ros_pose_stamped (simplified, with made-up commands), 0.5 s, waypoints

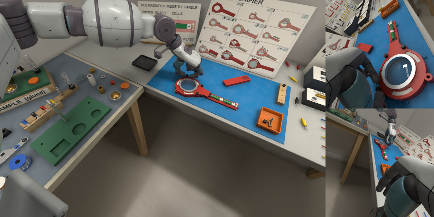R 540 -378 69, 1 19 -98, 39 90 18, 38, tips 21 29 153, 30 87 155, 6 87 154. L 753 185 17, 17 4 -98, -27 96 0, 10, tips 24 -38 133, 26 -81 135, 9 -56 87. Base. Camera 207 34 500, 53 27 -80, 46 -89 0
right_pose: {position: {x: 0.5405, y: -0.3782, z: 0.0685}, orientation: {x: -0.200, y: -0.975, z: -0.097, w: 0.016}}
right_gripper: {position: 0.0379}
right_thumb: {thumb_x: 0.0213, thumb_y: 0.0288, thumb_z: 0.1533}
right_index: {index_x: 0.0296, index_y: 0.0871, index_z: 0.1548}
right_middle: {middle_x: 0.0057, middle_y: 0.0871, middle_z: 0.1545}
left_pose: {position: {x: 0.7525, y: 0.1850, z: 0.0174}, orientation: {x: -0.138, y: 0.987, z: 0.010, w: 0.087}}
left_gripper: {position: 0.0097}
left_thumb: {thumb_x: 0.0241, thumb_y: -0.0381, thumb_z: 0.1328}
left_index: {index_x: 0.0260, index_y: -0.0808, index_z: 0.1350}
left_middle: {middle_x: 0.0090, middle_y: -0.0555, middle_z: 0.0868}
base: {forward: 0.0000, left: 0.0000, turn_left: 0.000}

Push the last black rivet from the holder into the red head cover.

right_pose: {position: {x: 0.5403, y: -0.3782, z: 0.0685}, orientation: {x: -0.200, y: -0.975, z: -0.097, w: 0.016}}
right_thumb: {thumb_x: 0.0217, thumb_y: 0.0294, thumb_z: 0.1536}
right_index: {index_x: 0.0296, index_y: 0.0876, index_z: 0.1548}
right_middle: {middle_x: 0.0057, middle_y: 0.0873, middle_z: 0.1545}
left_pose: {position: {x: 0.7666, y: 0.1457, z: 0.0508}, orientation: {x: -0.130, y: 0.988, z: 0.009, w: 0.087}}
left_gripper: {position: 0.0082}
left_thumb: {thumb_x: 0.0242, thumb_y: -0.0375, thumb_z: 0.1329}
left_index: {index_x: 0.0257, index_y: -0.0791, index_z: 0.1354}
left_middle: {middle_x: 0.0090, middle_y: -0.0545, middle_z: 0.0928}
